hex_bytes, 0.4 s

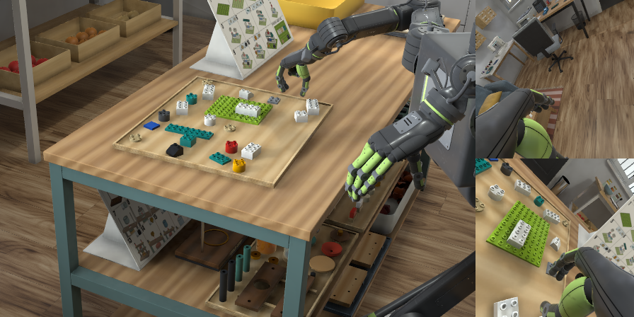R 193 836 1912, 7 99 12, -83 -1 55, 42, tips 15 18 124, 23 75 125, 6 75 125, -10 40 66, -22 39 60. L 270 618 1040, 0 100 0, 98 0 19, 96, tips 15 12 123, 21 -106 124, 4 -106 125, -13 -107 122, -28 -104 102. Base. Camera 912, 2 49 87, 100 -4 0

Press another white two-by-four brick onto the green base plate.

6EE71081377E7FD47691B8008008008008008008008008008008008008008008007FF8057FF800800800000800800800800800800800800800800800800800800800800800800
